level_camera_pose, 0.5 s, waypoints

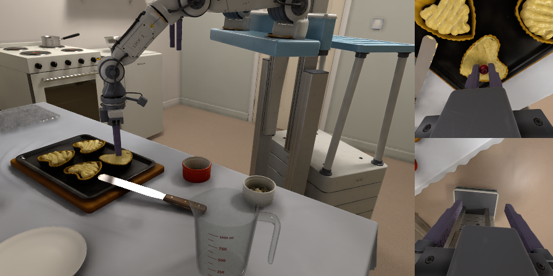R -115 123 1159, 0 100 0, -36 0 93, 80. L -256 401 814, 0 100 0, -36 0 93, 16. Camera 471, 2 39 92, 100 -4 0
R471531540500600500464500593080 L436600454500600500464500593016

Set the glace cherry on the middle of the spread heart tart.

L436603453500600500464500593015
